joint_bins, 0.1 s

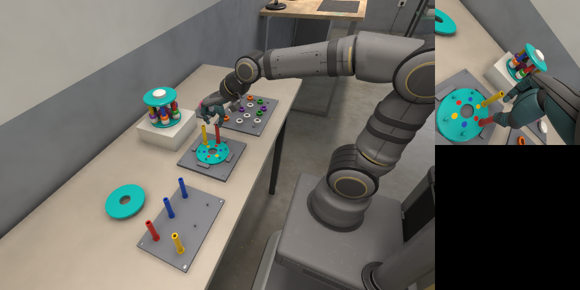R joints 2 -14 -5 121 5 35 -10, 444 -26 115, 3 0 -100, 100 -1 3, 14, tips 13 21 105, 13 58 106, 5 37 64. Torso joints 435. Base. Camera 163 454 545, 36 -63 -68, -90 -44 -7

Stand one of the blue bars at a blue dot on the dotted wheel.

128 128 142 128 119 129 149 44 128 128 128 128 128 128 128 128 128 128 128 128 128
